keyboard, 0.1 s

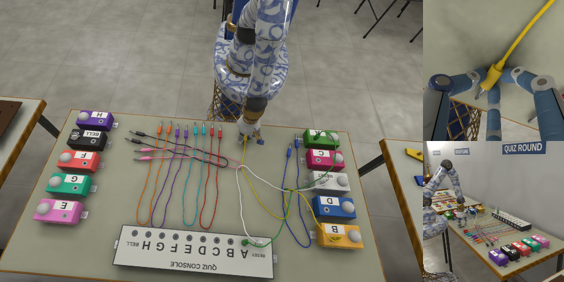R 166 830 491, 1 100 5, -100 0 10, 18, tips 0 -18 146, 15 9 145, -14 9 146. Base. Camera 844, 3 87 49, 100 -3 0

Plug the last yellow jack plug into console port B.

> x18
